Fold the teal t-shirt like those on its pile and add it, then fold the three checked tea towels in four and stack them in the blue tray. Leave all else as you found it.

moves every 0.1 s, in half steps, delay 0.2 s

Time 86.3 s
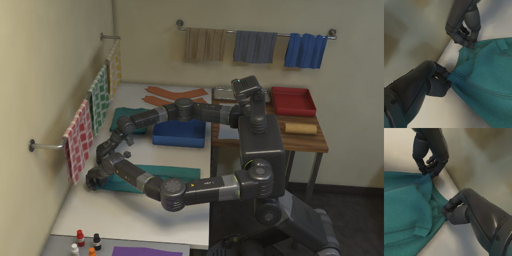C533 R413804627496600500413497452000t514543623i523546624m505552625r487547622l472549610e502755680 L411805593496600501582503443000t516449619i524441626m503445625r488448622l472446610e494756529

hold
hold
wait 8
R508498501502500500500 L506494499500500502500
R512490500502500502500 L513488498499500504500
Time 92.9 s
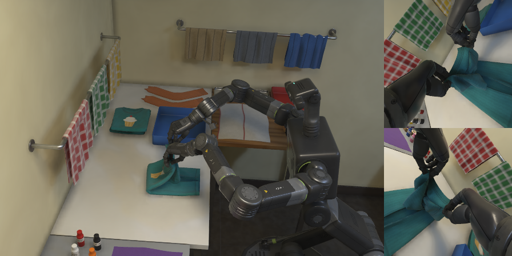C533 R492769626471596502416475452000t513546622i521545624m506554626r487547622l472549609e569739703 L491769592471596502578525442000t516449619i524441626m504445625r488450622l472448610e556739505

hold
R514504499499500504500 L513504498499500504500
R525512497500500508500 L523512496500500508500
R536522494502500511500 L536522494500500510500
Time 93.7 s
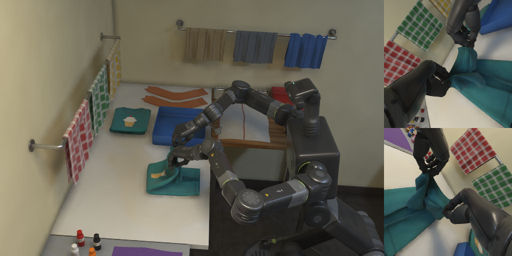C533 R498773626464593502418470452000t513546622i521546624m506554626r487547622l472549609e572742707 L496773591465593502576530442000t516449619i524441626m504445625r488450622l472448610e557742501

R543544496501500516500 L542546496501500516500
R540544495501500516500e510536512 L539546497501500516500e509536485
R537548497501500516500 L535548496501500516500
R533550498501500516500 L533548498501500516500
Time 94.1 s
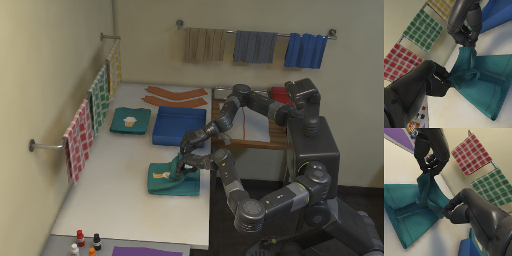C533 R506781625454589503422461451000t513546622i521546624m506554626r487547622l472549609e574749710 L504781590454589502572539443000t516449619i523441626m504445625r488450622l472448610e560750496

R529548497501500514500 L531548500499500514500
R525544499502500513500 L526544501500500512500
R522540500500500510500 L522542500500500510500
R518536501500500508500 L516536499500500508500
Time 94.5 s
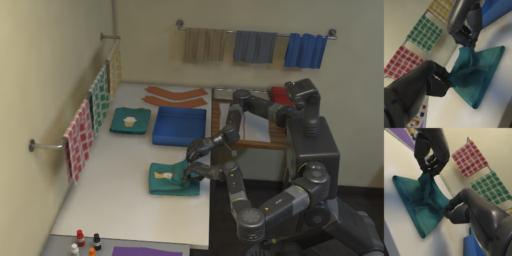C533 R512791624444583503427453451000t513547622i521546624m506555627r487547622l472549609e577758712 L510791589444583503568547443000t516449619i523441626m504445625r488450622l472448610e561758495

R512530500500500508500 L512528500500500508500
R506516499 L506516499
hold
hold
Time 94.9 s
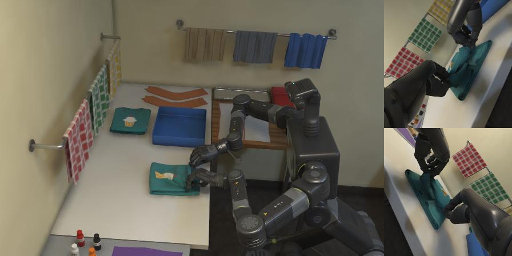C533 R515799624439579503430448451000t513547622i521546624m506555627r487547622l472549609e579765713 L513798589439579503564552444000t516449619i523441626m504445625r488450622l472448610e563765495

hold
R506496501500500498500t507533480e500488502 L506496499500500498500
R510494502499500494500t506525486i498489494m499489494r500504501l499504500 L511494498501500494500t503484491i497519492m500507496r500496500l500496500
R512492502499500494500t503502497i500508501m498502497r500511501l499513501 L513492496499500494500t501504501i497504497m500496499r499488501l499490500
R514496501500500492500t502481502i500518502m498512499r499521500l499518501 L511494496500500492500t499523505i498492499m500488500r500484501l500484500
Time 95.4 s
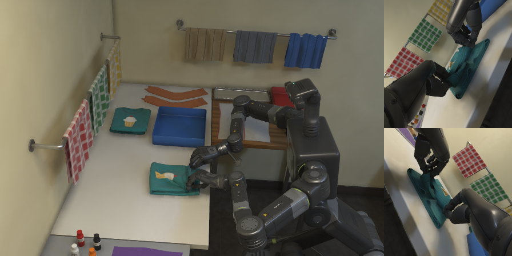C533 R516799624439579503430448451000t513547622i521546624m506555627r487547622l472549609e579766712 L513799589439579503564552444000t516449619i523441626m504445625r488450622l472448610e563766495

R512494500500500490500t503474504i499522502m499513499r500517500l501518500 L509494498500500490500t499527505i498489499m500486500r500488500l500488500
R510494502500500488500t503476504m499513501r500511499l501510499 L509494498500500488500t500529504i498489500m500488500r501491499l500492500e496480497
R508496501500500488500t501489501m500506500r501505500l501506499 L509496498498500487500t500512502i499494501m500495501r500495499l501494500
R508498501498500487500i500503500 L509496498498500487500t500503500i499499500m500499500r500496500
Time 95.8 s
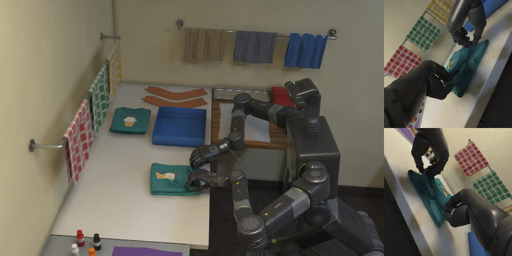C533 R518799625443582503427452451012t514535623i522560625m504564625r487565622l471566610e579763713 L516799589444582503567548444015t515465623i522436625m504435625r487436622l472434610e563764494

R506496501499500486500r500502500 L508496500499500486500t500497500i500501500
R506496501499500486500 L508496500501500486500m500501500
R508498500499500482500 L508498500499500482500
R510500500498500477500 L509500498498500477500
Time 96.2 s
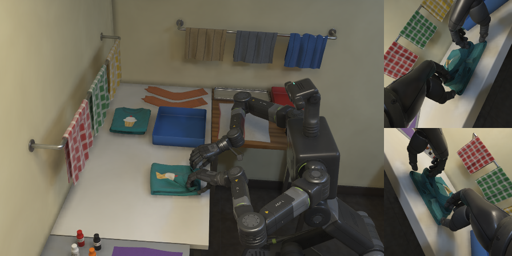C533 R520799625451587503423458451030t515524624i521569626m504570625r488569622l472572609e579761714 L517799588451587502571541443032t515477624i521430625m504430625r488430622l473429610e563761494

R514500499499500473500 L513500498499500473500
R516500499499500473500e494472497 L517500497499500473500
R521498498499500473500 L523500498499500473500
R525498499499500473500 L525498497499500473500
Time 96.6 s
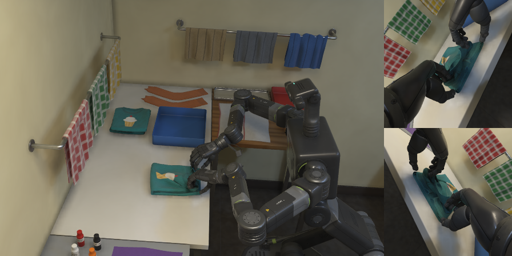C533 R521799625463593502418468452030t515524624i521569626m504570625r487570622l472572609e578757713 L519799588463593502576532443030t515476624i521431625m504431625r488430622l473428610e562757494

R531500498499500473500 L531500498499500473500
R533498498499500473500 L533498496499500473500e498478500
R533490500498500477500 L533490496498502477500
R530482502499500482500 L528482493497504481500
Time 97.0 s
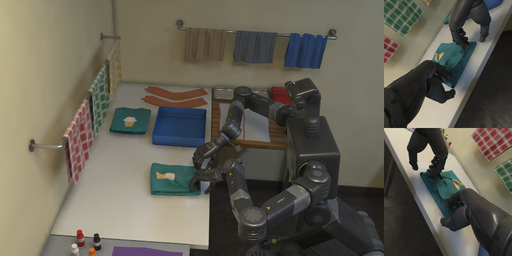C533 R527800625483598501414485452030t515524624i521569626m504570625r487570622l472572609e577753713 L525800588483598501581515443030t515476624i521431625m504431625r488430622l473428610e562754494

R524472504499500486500 L522472494499506486500
R518464503498500487500 L516464493498506487500
R509458506500502492500 L507458493500506492500
R503458507501504496500e502470500 L503458493501508496500
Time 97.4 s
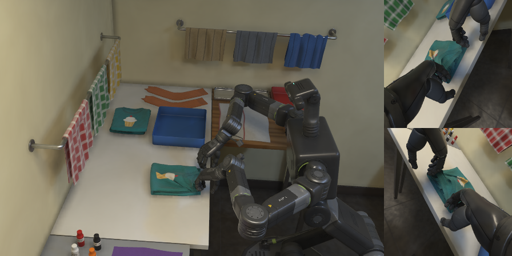C533 R533797625496600500412497452030t515524624i521569626m504570625r487570622l472572609e577750714 L531797587497600500581503441030t515476624i521431625m504431625r488430622l473428610e562750493

R499458508500506500500 L497458493500510500500
R499460508500506500500 L497460493500510500500
R497464506500506500500 L495464495500508500500
R495468505 L493468497500506500500
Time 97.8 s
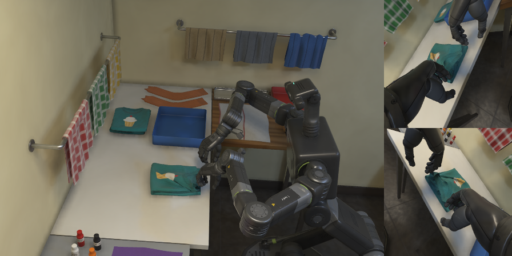C533 R534789626500600500411500454030t515524624i521569626m504570625r487570622l472572609e578745714 L531789585500600500577500436030t515476624i521431625m504431625r488430622l473428610e564746491

R495472503500504500500 L491474496500506500500
R497478504 L493478497
R500488502
R500494500
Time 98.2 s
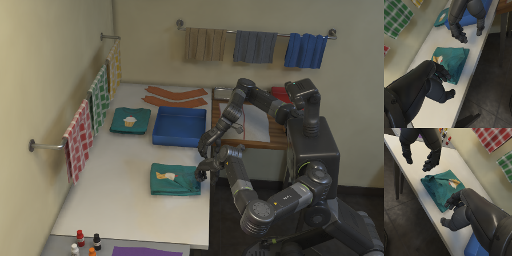C533 R533783627500600500410500457030t515524624i521569626m504570625r487570622l472572609e579742714 L530783584500600500574500433030t515476624i521431625m504431625r488430622l473428610e564743491

L502498500
hold
R502498500
B500501498
B501506490
B502513479
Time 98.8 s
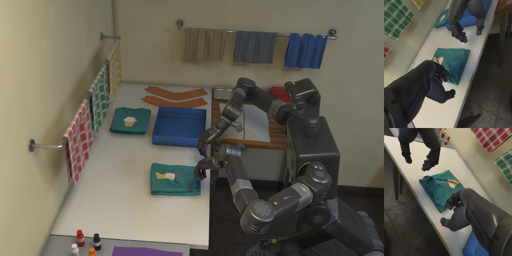C533 R533781628500600500409500458030t515524624i521569626m504570625r487570622l472572609e578741714 L529781584500600500573500432030t515476624i521431625m504431625r488430622l473428610e564743491

B504520467
B505526457
B507532447
B508536440
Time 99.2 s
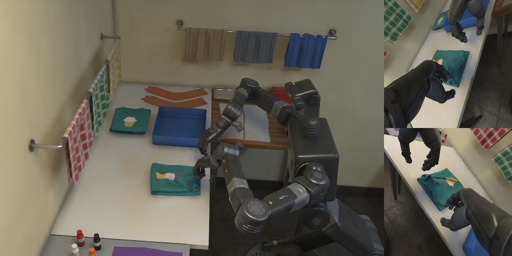C533 R534781630500600499407500462030t515524624i521569626m504570625r487570622l472572609e584741713 L528781586500600500570500428030t515476624i521431625m504431625r488430622l473428610e558743491

B509541432
B510544426
B511547420
B512549417
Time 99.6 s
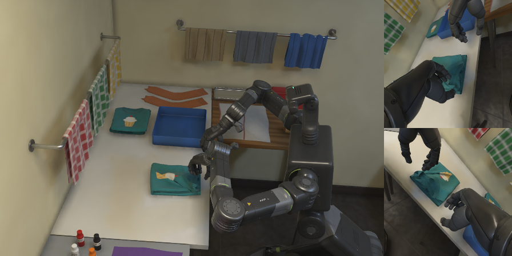C533 R536781633500600500402500478030t515524624i521569626m504570625r487570622l472572609e599741707 L523781592500600500557500418030t515476624i521431625m504431625r488430622l473428610e537743493

B512550416
B512550415
B511549418
B511546422
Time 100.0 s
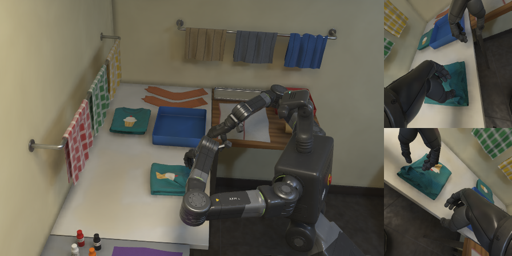C533 R541781638500600500400500502030t515524624i521569626m504570625r487570622l472572609e619741695 L518781601500600500536500407030t515476624i521431625m504431625r488430622l473428610e509743501

B510543427
B509540433
B507536441
B506530450
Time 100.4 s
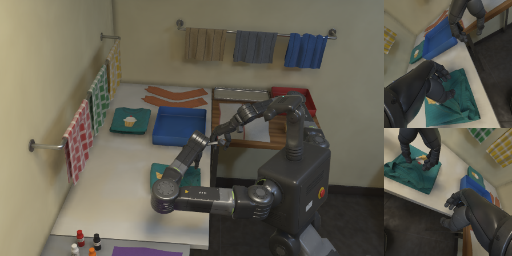C533 R546781642500600500403500524030t515524624i521569626m504570625r487570622l472572609e636741680 L516781610500600500514500401030t515476624i521431625m504431625r488430622l473428610e484743516

B505524459
B504517471
B502511482
hold
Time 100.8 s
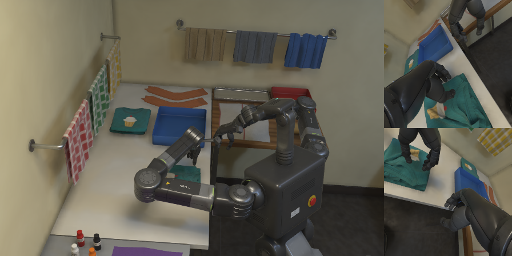C533 R550781643500600500408500538030t515524624i521569626m504570625r487570622l472572609e645741668 L515781617500600500499500400030t515476624i521431625m504431625r488430622l473428610e470743528

hold
hold
hold
hold
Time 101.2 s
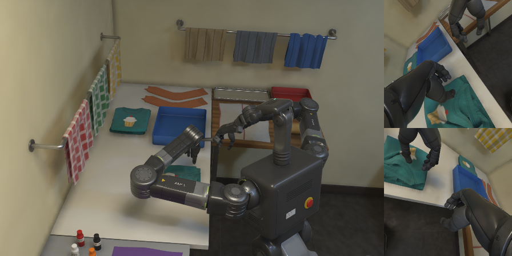C533 R551781644500600500409500541030t515524624i521569626m504570625r487570622l472572609e646741665 L515781618500600500496500400030t515476624i521431625m504431625r488430622l473428610e467743531

hold
hold
hold
R499498482500504500500t500498500i500503500m500502500r500503500l500503500 L494498509500508500500t500504500i500496500m500496500r500496500l500496500
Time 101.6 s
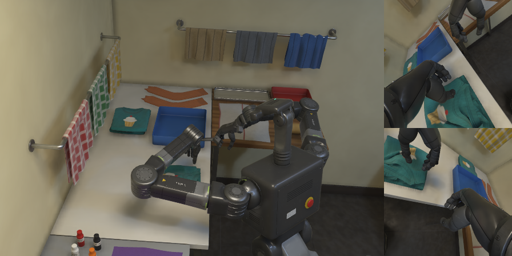C533 R551781644500600500409500541030t515524624i521569626m504570625r487570622l472572609e646741665 L515781618500600500496500400030t515476624i521431625m504431625r488430622l473428610e467743531

R499498463500510500500t500493500i500508500m500508500r500508500l500508500 L486498522500516500500t500508500i500492500m500492500r500492500l500492500
R494498446502516500500m500507500 L475498534500524500500
R492498435502518500500 L473498538500530500500
R487498426500520500500 L475498538502534500500
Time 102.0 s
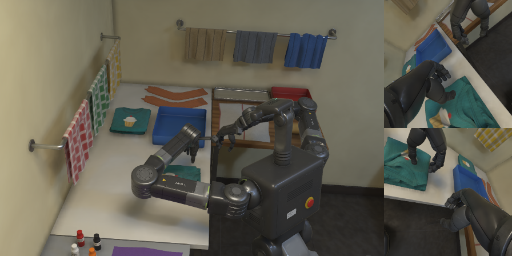C533 R551781641500600499410500544035t515522624i521572626m504572625r487573622l472575610e644741665 L514781620500600500491500400037t515479624i521427625m504427625r487427622l473425610e467743532

R488498422500522500500t500499500 L477498534502536500500
R485498420500522500500 L483498523500534500500
R483498415500522500500e391468473 L491498515500532500500
R479500415500520498500 L497498506502526500500
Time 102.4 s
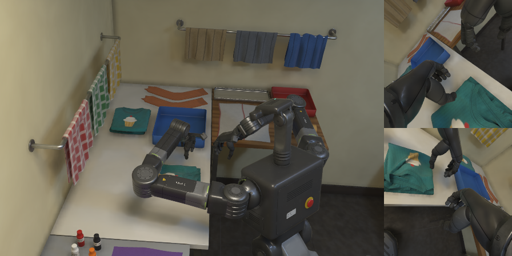C533 R548781625499600500418499558045t515517624i521577626m504577625r487578622l472579609e630737665 L508782629500600500466500406046t515483624i521423625m504423625r487422622l473421610e468746535

R478500412500518498500 L500500500502518500500
R473500414500518500500e392470449 L502500498500514500500
R472498413500516500500e400448434 L502500498500512500500
R467500416500516500500e410430424 L504502499500514500500
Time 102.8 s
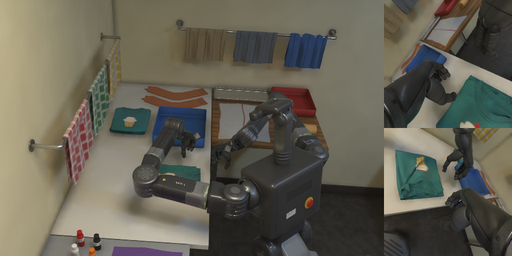C533 R544782608500600500427500568045t515517624i521577626m504577625r487578622l472579609e608732659 L507782630500600500451500413046t515483624i521423625m504423625r487422622l473421610e468748538

R462500422500518500500e417446419 L502504498500514500500
R452502430500522502500e419474422 L502508498500516500500
R442504442500524502500e426496429 L502510500500516502500
R435514469502524502500e440510442 L511518496497510504500
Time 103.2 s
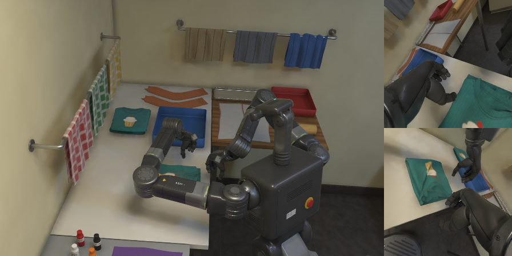C533 R536782592500600501436500577045t515517624i521577626m504577625r487578622l472579609e589721644 L507783630501600500443500418046t515483624i521423625m504423625r487422622l473421610e469749539

R430526493504522503500 L520528490495502503500
R435532510506518503500e461536470 L525532484495496503500e499502496
R442530514503514505500 L526528482495496503500
R455526512503510505500 L523524484
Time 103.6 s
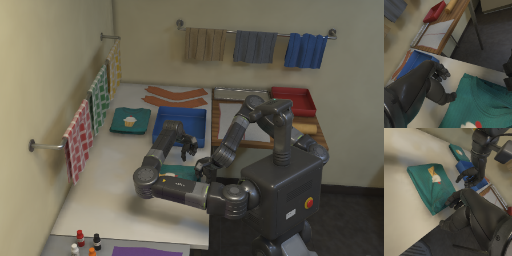C533 R524785586500600502448498585045t515517624i521577626m504577625r487578622l472579609e576722631 L509787629499600499438498421046t515483624i521423625m504423625r487422622l473421610e469751540

R465520512504508503500 L521520488498498502500
R480510507 L514512492
hold
R502498500
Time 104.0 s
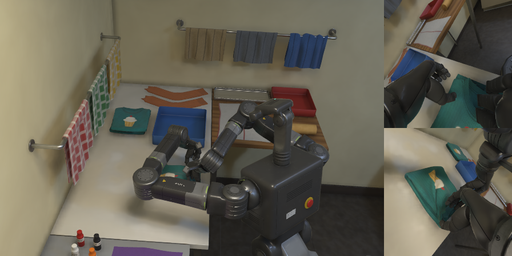C533 R514791589498600505455495589045t515517624i521577626m504577625r487578622l472579609e571727627 L513792626497600496440495420046t515483624i521423625m504423625r487422622l473421610e469751539

R504498501500500502500
hold
hold
hold
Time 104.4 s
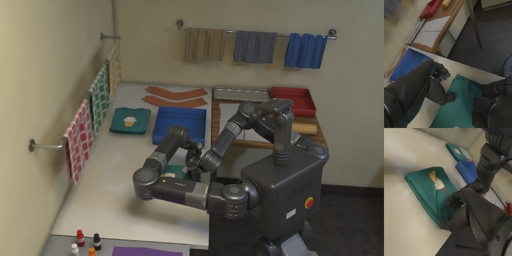C533 R513792590498600505456495590045t515517624i521577626m504577625r487578622l472579609e570728627 L513793626497600496440495420046t515483624i521423625m504423625r487422622l473421610e469752539

hold
R504496501 L502498500
hold
hold
L504498501
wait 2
R502506500 L502504500500500502500
R502514500e495522503 L502512498
R502522500e493534505 L504520499
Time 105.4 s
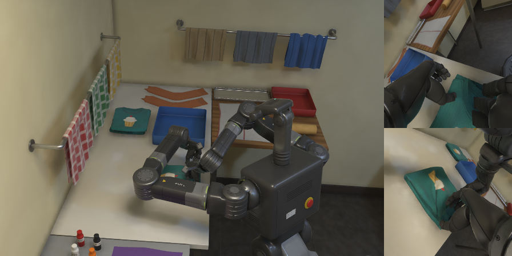C533 R513791590498600505456495590045t515517624i521577626m504577625r487578622l472579609e570728627 L513793626497600496440495420046t515483624i521423625m504423625r487422622l473421610e469752539

R502526500502500500500e493542507 L504522499
R502530500e493548507 L504526499498498500500
R502530500e493550505 L504528499498498502500
R502530500e495544503 L504526499
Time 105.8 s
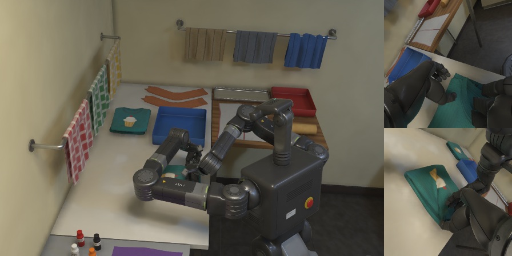C533 R513795590498600505456495590045t515517624i521577626m504577625r487578622l472579609e569733628 L513796626497600496440495420046t515483624i521423625m504423625r487422622l473421610e469753539

R502526500502500502500e497540504 L504522499
R502522500e498534502 L502518498500498500500
R502518500e498530502 L502516498
R502510500e500518502 L502508498
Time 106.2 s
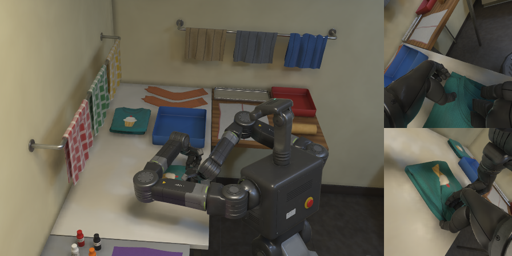C533 R512802590497600506456493590045t515517624i521577626m504577625r487578622l472579609e568742629 L514802626496600495441493420046t515483624i521423625m504423625r487422622l473421610e469755539

Rm500501500
Ri500501499
hold
Ri499501500
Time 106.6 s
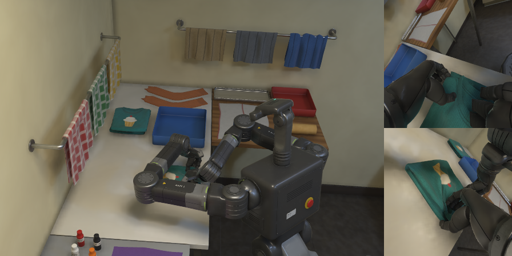C533 R512804590496600507456492589045t515517624i521577626m504577625r487578622l472579609e568745629 L514804625496600494442493419046t515484624i521423625m504423625r487422622l473421610e469756539

Rt500502500i500499500m500499501r500498500l500499500 Lt501498501i500502501m500502500r500503500
R502502500496500497500t500505500i500496501m500496501r500495500l500496500 L502502498502500500500t501495500i500504500m500505500r500505500l500503500
L502502498502500498500i500505500m500505500r500505500
Rt500505500i500496500m500496500r500495500l500496500 Lt500495500i500506500m500505500r500506500
R504504499t500504500i500495500m500495500r500495500l500496500 L500502498i500505500m500505500r500506500l500503500
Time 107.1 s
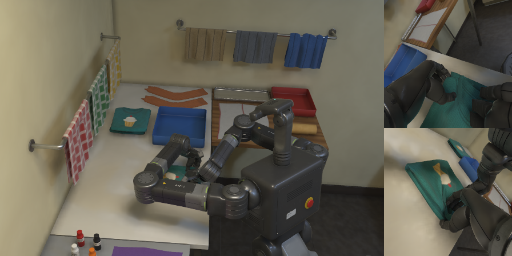C533 R512804590497600506456493590041t515519624i521575625m504575625r487575622l472577609e568746629 L514804625496600495442493419042t515483624i521425625m504426625r487426622l473422610e469756539

Rt500504500i500494500m500495500r500495500l500495500 Lt501495500i500505500m500505500r500506500
R504504501t500504500m500495500r500495500l500495500 Lt501494500i500506500m500505500r500506500l500503500
Rt500504500i500494500m500495500r500495500l500495500 L502502498i500505500m500505500r500506500l500503500
Rt500505500i500493500m500495500r500495500l501494500 Lt500494500i500505500m500505500r500506500l500503500
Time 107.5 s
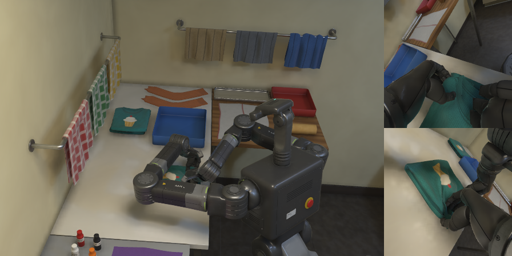C533 R512804591497600506456493590034t515523625i521573626m504572625r487570622l472573609e568746629 L514804625497600495442494419036t514481625i521430625m504431625r488432622l473425610e469756538

Rt500505500m500495500r500495500l501494500 Lt500498500i500506500m500505500r500506500l500503500
Rt500505500i500492499m500495500r500494500l500494500 Li500506500m500505500r500506500l500504500
Rt499505500i500497499m500494500r500494500l500495500 L502502498i500506500m500505500r500506500l500505500
Rt499505500r500494500l500495500 Li500506500m500506500r500506500l500505500
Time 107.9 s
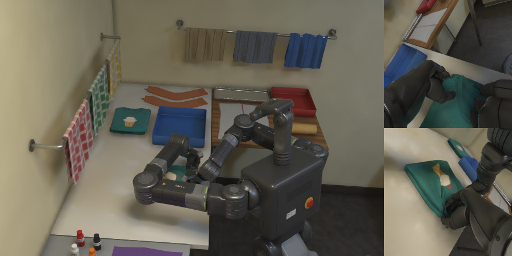C533 R512803591497600506456493590025t516528625i521569626m504568626r487563622l473565609e569745630 L514804625496600495442494419028t514480625i521438626m504438626r488440622l473429610e469756538

R504506499t499506499m500496499r500494500l500494500 Li500506500m500506500r500506500l500506499
Rt500507499m500499499r500494500l500494500 Li500507500m500506500r500506499l500506499
Rt500508499r500494500l500494500 L500504498i500507499m500506499r500506499l500506500
Ri500499500r500494500l500494500 Li500507498m500506499r500505500
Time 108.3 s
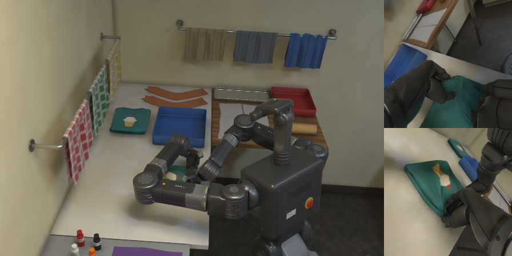C533 R512803591497600506456493590021t515531625i521568626m504566626r487557622l472559610e569745630 L514804625497600495442494419022t514480625i521444626m504444626r487446622l472434610e469756538

Rt500506500m500499500r500494499l500494500 Li500506498m500506499l500505500
Rt499507500r500495499l500495500 L502502498m500505500r500502500l500506500
Rt499507499m500499500 Lt501486498i500503499m500501499l500510500
Rt499510499 Lt502475494i499508497m501503498
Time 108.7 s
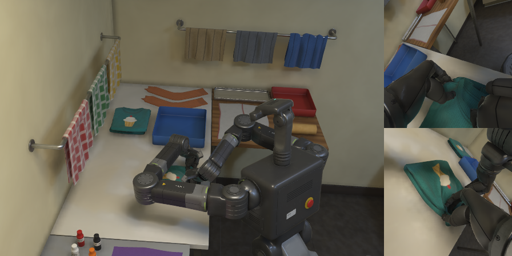C533 R512803591497600506456493590018t516535625i521568626m504567625r487550622l472552610e569746630 L513804625497600495442494419014t514480625i521451625m504450625r487452622l472441609e469756538

Rt500509497i500496499m500498499r500513500l500508500 Lt503466490i499513494m501505496
Rt501518494i499491498m501495499l501514500 Lm501506497
Rt502526488i499486496m501492497 Lt503473491m500507497
Rt502526488i499485496m501491498 Lt504473491i502513494
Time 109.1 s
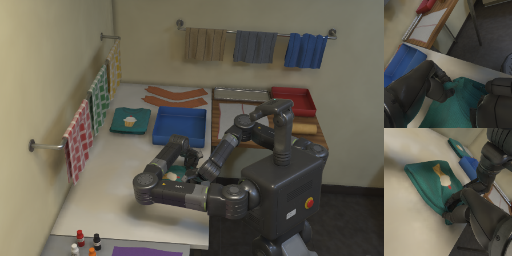C533 R512803591497600506456493590013t516540625i521568626m503568625r487553622l472552610e569746630 L513804624497600495442494419005t514472624i518453624m504452624r487453622l472450609e469756538

Rm500492497 Lt504472491i502514494m500508497
Lt504471490
R504502499 L502500500502500498500
R502496498496500497500t502519490 L500494500t503471490m502508496
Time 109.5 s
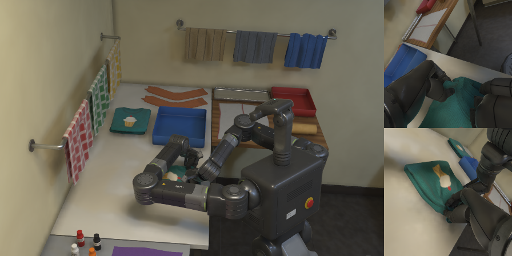C533 R512803591497600506456493590003t516548623i521567625m504566625r487561622l473563610e569746630 L513804624497600495442494419004t515471624i520453625m503452625r487453622l472451609e469756538

R500490500494500497500 L498488500502500498500
R498484500 L498480502504500499500
R498478500496500499500 L498476502t503470490
R496474497496500499500 L496472499504500499500
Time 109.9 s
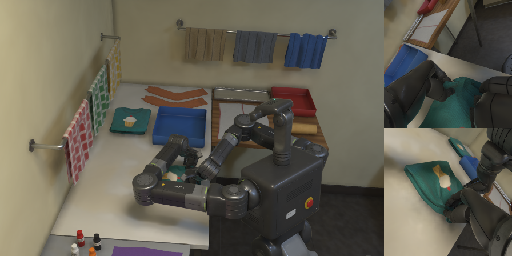C533 R512802591498600504456496590003t516548623i521567625m504566625r487561622l473563610e569745630 L513803624498600496442495419004t515471625i520453624m504452626r487453622l472451609e468756537

R496472499496500499500 L496474499502500498500
R496474499496500497500 L496476499503500496500t503470489
R498478502 L498478500
R498482500498500500500 L498482500502500498500
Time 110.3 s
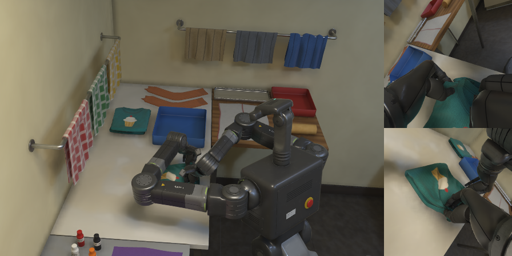C533 R511798591499600502456498590003t516548622i521567625m504565625r487561622l473563610e569744630 L512798625499600499442498419003t515471625i520453624m504452626r487453622l472451609e468755536

R500488500 L500486500
hold
R502496500
hold
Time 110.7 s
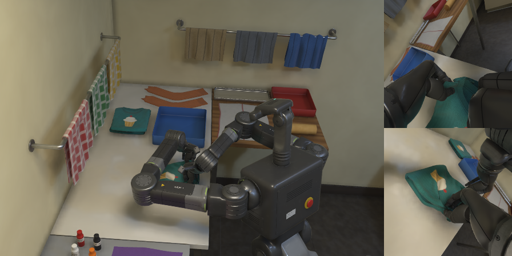C533 R510795591500600501456499590003t516548622i521567625m504565625r487561622l473563610e569742630 L511795625500600500442500419003t515471625i520453624m504452626r487453622l472451609e468754535

hold
R502498498
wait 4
R500496500 L500496500500502500500
R494484499502498500500 L494484501500506500500
R484470499504496503500e496464487 L484470501500510500500
R474456499507494505500e496442479 L474454499500514500500
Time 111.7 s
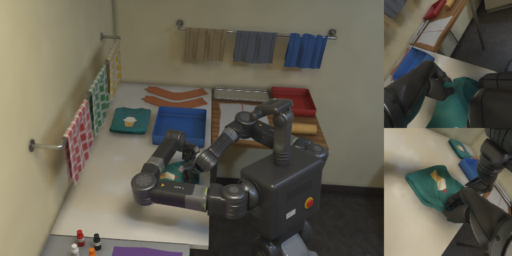C533 R510795591500600501456499590003t516548622i521567625m504565625r487561622l473563610e569742630 L511795625500600500442500419003t515471625i520453624m504452626r487453622l472451609e468754535

R467446500511494506500e495446475 L466446498500516500500
R465438500513494507500e493458472 L462436499500520500500
R465434500513492507500e495460473 L460434499500520500500
R467432500509490506500e501452476 L459432500502516500500
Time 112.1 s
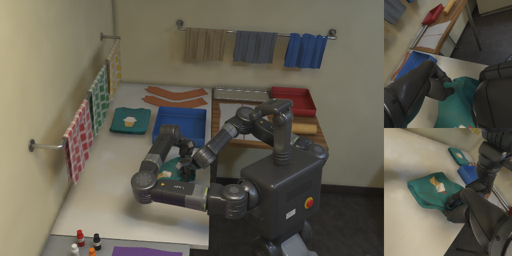C533 R505789591498600504454495588003t516548622i521567625m504565625r487561622l473563610e568733627 L507789625500600500436500423003t515471625i520453624m504452626r487453622l472451609e468752535

R470432498507488505500e506444477 L462432499502510498500e503472507
R472430497505486505500e510450481 L462432497
R474428497503486505500e509460485 L462428495503500496500
R476430496502484502500e509464485 L462432495505500497500
